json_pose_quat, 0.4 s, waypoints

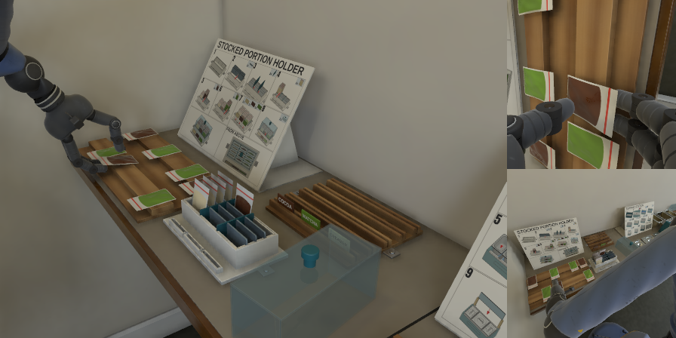R 573 251 44, 55 3 -83, -83 -4 -55, 40, tips 0 -31 177, 15 31 178, -15 31 178. Base. Camera 343 -853 518, 45 78 -44, 86 -50 -1
{"arm": {"position": [0.573, 0.251, 0.044], "rotation": [0.211, -0.694, 0.660, -0.197], "gripper": 0.040, "thumb": [0.000, -0.031, 0.177], "index": [0.015, 0.031, 0.178], "middle": [-0.015, 0.031, 0.178]}, "base": [0.000, 0.000, 0.000]}

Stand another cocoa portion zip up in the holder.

{"arm": {"position": [0.569, 0.250, 0.040], "rotation": [0.212, -0.694, 0.659, -0.201], "gripper": 0.032, "thumb": [0.000, -0.031, 0.176], "index": [0.015, 0.030, 0.179], "middle": [-0.015, 0.030, 0.179]}}
